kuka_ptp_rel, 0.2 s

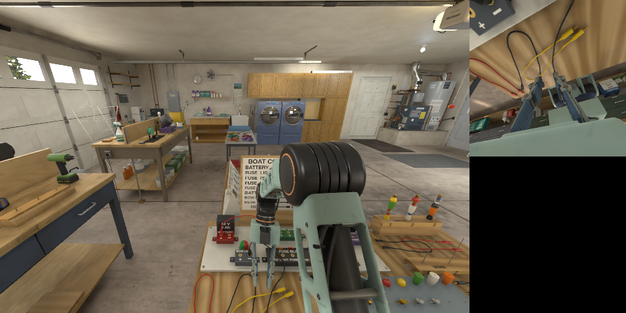R joints -5 30 -3 103 7 73 8, 397 48 112, -44 7 -90, -15 -99 0, 30. Torso joints 325. Base. Camera 13 136 683, 94 1 -34, 1 -100 0

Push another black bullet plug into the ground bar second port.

PTP_REL {A1 1.55, A2 4.88, A3 0.08, A4 -3.21, A5 1.10, A6 6.57, A7 -0.76}
